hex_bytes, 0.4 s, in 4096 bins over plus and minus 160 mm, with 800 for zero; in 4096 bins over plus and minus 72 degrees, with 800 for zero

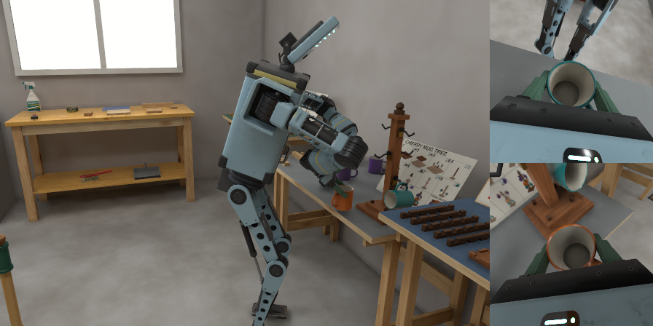R 438 599 1513, 74 65 -19, -25 1 -97, 78. L 433 609 1823, -73 63 -26, -36 -3 93, 78. Base. Camera 706, 0 29 96, 100 0 0

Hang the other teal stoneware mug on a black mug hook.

7F77FB7FD8008008006177DB6386DB8568CA599611800800800
